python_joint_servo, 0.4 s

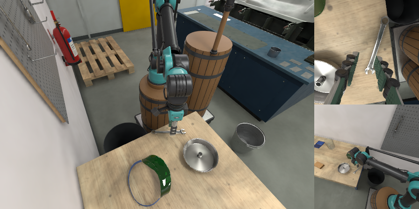R joints -65 18 108 0 90 -89, 466 521 81, 0 0 -100, -44 -90 0, 34. Camera 713 804 659, -33 -57 -75, -87 49 2
arm.servo_j([-1.140, 0.321, 1.892, 0.004, 1.570, -1.548])
arm.gripper.move(0.034)

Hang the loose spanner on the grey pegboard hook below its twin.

arm.servo_j([-1.103, 0.299, 1.993, -0.003, 1.576, -1.560])
